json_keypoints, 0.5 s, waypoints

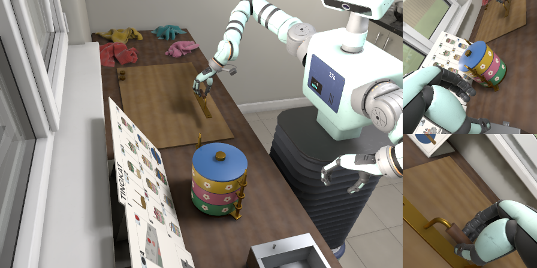R 439 -292 115, 0 0 -100, 100 1 0, 10, tips 13 27 104, 17 50 105, 4 50 105. L 316 398 274, 6 -6 -100, -70 71 -9, 38, tips 13 -14 104, 18 -65 105, 4 -65 105. Base. Camera 781 778 796, -24 -74 -62, -96 27 5
{"right": {"points": [439.5, -292.5, 235.0, 424.3, -292.4, 115.0, 454.5, -292.2, 115.0], "thumb": [13.1, 26.9, 104.1], "index": [17.5, 49.7, 104.7], "middle": [4.1, 49.9, 105.4]}, "left": {"points": [308.9, 405.9, 393.9, 295.8, 419.0, 271.9, 336.1, 378.0, 276.8], "thumb": [13.0, -14.4, 104.3], "index": [17.7, -64.7, 105.5], "middle": [3.6, -64.6, 105.1]}, "base": [0.0, 0.0, 0.000]}

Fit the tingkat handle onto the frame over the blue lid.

{"right": {"points": [442.1, -284.5, 424.3, 431.9, -284.5, 304.3, 451.9, -284.1, 304.3], "thumb": [14.8, 46.3, 96.6], "index": [16.9, 38.0, 100.1], "middle": [4.2, 42.1, 102.1]}, "left": {"points": [308.6, 406.1, 393.9, 295.5, 419.2, 271.8, 335.8, 378.1, 276.8], "thumb": [13.1, -14.1, 104.4], "index": [17.7, -64.6, 105.5], "middle": [3.6, -65.0, 105.3]}, "base": [0.0, 0.1, 0.000]}
